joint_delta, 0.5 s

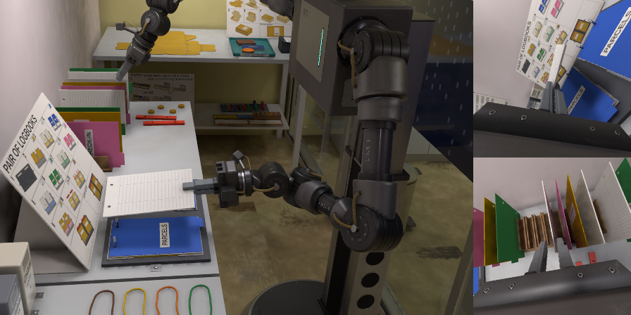R joints 109 51 -123 104 -49 -21 -38, 632 -389 1057, 57 -4 -82, -7 -100 0, 20. L joints 6 34 -67 123 65 -23 -76, 481 207 967, 99 -8 -10, -11 -14 -98, 2. Torso joints 826. Base. Camera 613 1293 1616, -20 -87 -46, -98 20 5

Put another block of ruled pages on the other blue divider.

R469507518495510483485500 L473556493428497566527498 T501 B500500500
